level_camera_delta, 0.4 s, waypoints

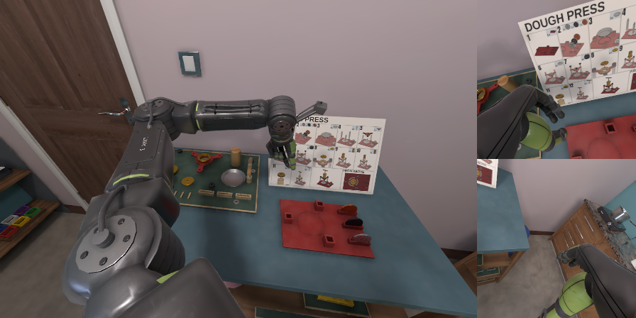R 497 323 -61, 0 100 0, 77 0 63, 96, tips 15 -12 123, 21 106 124, 4 106 125, -13 107 122, -28 104 102. L 171 378 455, 35 91 -21, 10 -26 -96, 15, tips 15 -32 124, 24 -61 126, 6 -61 126, -10 -40 66, -22 -39 60. Base. Head 51 38. Camera 574, 0 62 79, 100 0 0

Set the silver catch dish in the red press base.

R500500500 L422504565486494507499t500500500i500500500m500500500r500500500l501500500 B501500499
